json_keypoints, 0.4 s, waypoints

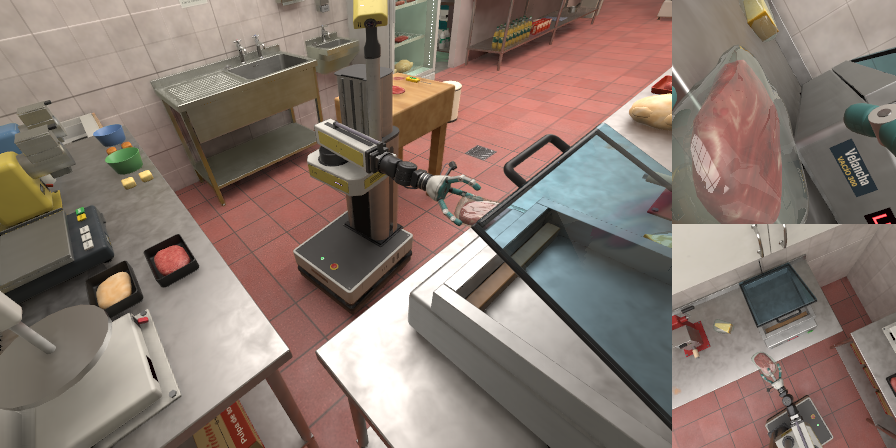R 107 689 54, -3 100 -5, 87 5 50, 128, tips 0 -82 146, 45 26 147, -70 42 146. Camera 918 1008 704, -47 -59 -66, -71 70 -11
{"arm": {"points": [110.4, 569.7, 60.5, 42.7, 685.6, 17.7, 170.5, 693.4, 90.9], "thumb": [0.0, -81.6, 146.1], "index": [44.8, 25.7, 147.2], "middle": [-70.5, 41.9, 145.5]}}

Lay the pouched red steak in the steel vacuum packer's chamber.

{"arm": {"points": [107.5, 576.2, 48.6, 36.0, 686.5, -8.4, 171.3, 702.9, 68.4], "thumb": [0.0, -87.7, 143.9], "index": [46.5, 27.1, 146.3], "middle": [-74.9, 43.7, 144.4]}}
